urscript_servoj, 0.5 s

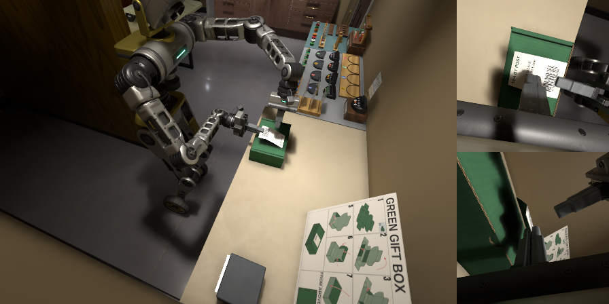R joints 42 21 -91 105 -47 -93 5, 475 -45 930, 99 -11 -2, 2 0 100, 0. L joints 98 6 -105 60 115 -68 -42, 537 -44 986, 0 -30 -95, -100 1 -1, 0. Torso joints 434. Base. Camera 524 -701 1574, -18 60 -78, 95 31 2
servoj([0.7282, 0.3594, -1.5914, 1.8290, -0.8246, -1.6217, 0.0866]) # right
rq_move(255) # right
servoj([1.7021, 0.1008, -1.8292, 1.0457, 2.0092, -1.1888, -0.7284]) # left
rq_move(255) # left
set_torso([0.434])
set_base([0.000, 0.000, 0.0000])

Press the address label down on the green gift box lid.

servoj([0.7192, 0.3547, -1.5939, 1.8153, -0.8212, -1.6102, 0.0956]) # right
servoj([1.6769, 0.0996, -1.8345, 1.0463, 1.9926, -1.1676, -0.7289]) # left
set_base([0.000, 0.000, 0.0001])
